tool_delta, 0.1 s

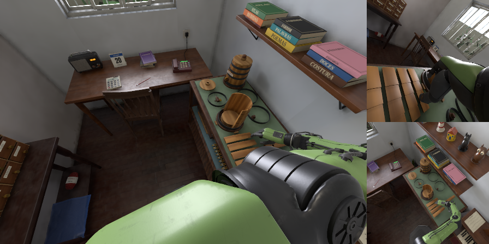R 434 681 320, -20 94 27, -80 -31 51, 33, tips 15 13 124, 15 80 125, 6 44 74, -10 40 66. Base. Camera 1595, 0 84 54, 100 0 0

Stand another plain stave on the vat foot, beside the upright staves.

R509485499504510514499t500500500i500500500m500500500r500500500 B500500500
